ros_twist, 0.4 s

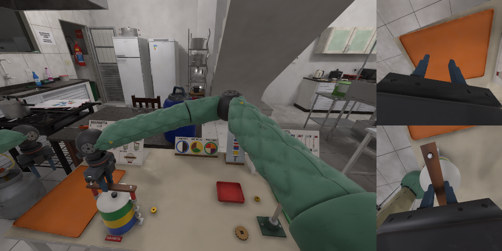R 613 212 235, 0 0 -100, 95 -31 0, 25. L 819 557 182, -1 0 -100, 66 -75 0, 48. Base. Camera 154 -13 710, 87 -20 -46, -22 -98 1

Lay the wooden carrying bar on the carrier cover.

right_twist: {linear: {x: -0.002, y: -0.004, z: -0.003}, angular: {x: 0.00, y: 0.00, z: 0.00}}
right_gripper: {position: 0.000}
left_twist: {linear: {x: 0.000, y: 0.000, z: 0.000}, angular: {x: 0.00, y: 0.00, z: 0.00}}
left_gripper: {position: 0.048}
cmd_vel: {linear: {x: 0.000, y: 0.000}, angular: {z: 0.000}}
